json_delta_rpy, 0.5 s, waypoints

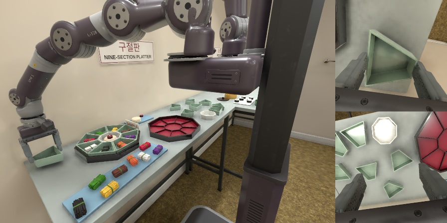R 285 -299 276, 0 0 -100, 0 100 0, 94. L 518 478 49, 0 0 -100, -2 100 0, 80. Base. Camera -167 553 372, 61 -72 -33, -77 -63 -4

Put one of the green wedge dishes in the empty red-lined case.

{"right": {"position": {"x": -0.3, "y": -0.2, "z": 0.0}}, "left": {"position": {"x": -31.3, "y": -53.7, "z": 46.0}, "rotation": {"roll": -0.1, "pitch": 0.2, "yaw": -14.5}, "grip": 0.78}, "base": {"forward": 0.0, "left": 0.2, "turn_left": 0.0}}
